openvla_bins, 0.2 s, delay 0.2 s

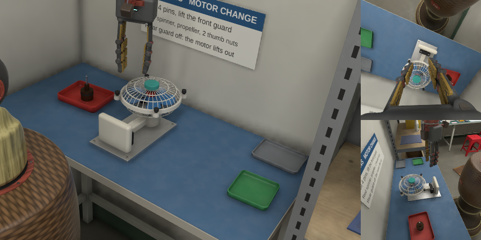R -118 -144 1134, -10 84 53, -98 -17 8, 46. Base. Camera 1565, 9 -84 -54

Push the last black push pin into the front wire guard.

120 123 122 126 149 140 191 128 128 128
